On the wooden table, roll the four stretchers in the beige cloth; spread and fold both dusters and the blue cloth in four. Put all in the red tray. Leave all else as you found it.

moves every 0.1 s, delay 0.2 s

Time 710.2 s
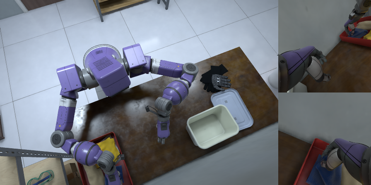C569 R470790228508600499520497402008t516538623i523560624m507561624r490543555e392757282 L529764287501599489492511599044t515483624i524424625m507424625r490460566e572739374

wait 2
R500498501m499496499
R499495501
R499492501i500497499
R498490501
R498488501500499501500
R498488501
R498489501
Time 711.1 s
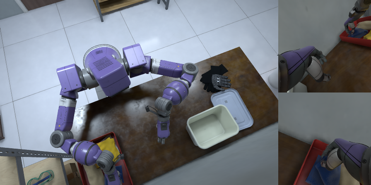C569 R469786229508600499520497402007t515538623i523560624m506561624r490543555e392756281 L529764287501599489492511599044t515483624i524424625m507424625r490460566e572739374

R498489501
R497489501e498491498
R497489501
R497492501
R498494500
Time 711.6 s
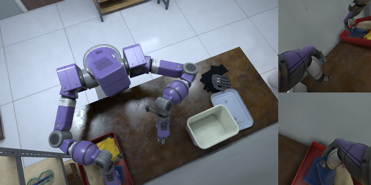C569 R468780229507600499521497402007t516538623i523560624m506561624r490543555e391752281 L529764287501599490492511599044t515483624i524424625m507424625r490460566e572739374

R499497500
hold
hold
R500497501497501499500t501507498i499496499m500496498
R499494501495501498500t501508497m500495498
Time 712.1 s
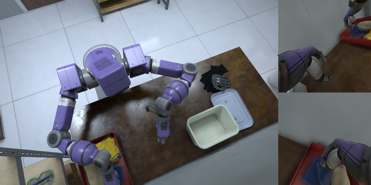C569 R467778229507600499521497402007t516538623i523560624m506561624r490543555e391752281 L529764287501599489492511599044t515483624i524424625m507424625r490460566e572739374

R498494502494500498500t501509497
R499496501494500499500
Rt501505499i500497499m500497499r500499503
Rt500497501i500502500m500501500r500499505
Rt500488502i500508501m500507501r500497507
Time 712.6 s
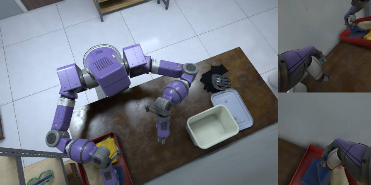C569 R467776230509599490520488403007t515538622i523560625m506561624r490543555e388752281 L529764287501599489492511599044t515483624i524424625m507424625r490460566e572739374

R500500501500500499500t499487502i500509501m500508501r500498507
Rt499488501r500499505
Rt500496500i500502500m500502500r500500503
hold
Rt501500500i500501500m500501500r500500501
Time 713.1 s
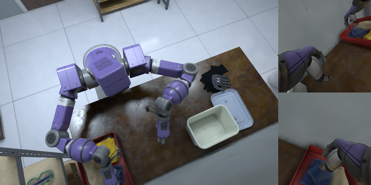C569 R467776230510599490520488403030t515524625i523569626m506569626r490540565e388752281 L529764287501599489492511599044t515483624i524424625m507424625r490460566e572739374

Rt500495500i500505500m500505500
hold
hold
Rt500499500
hold
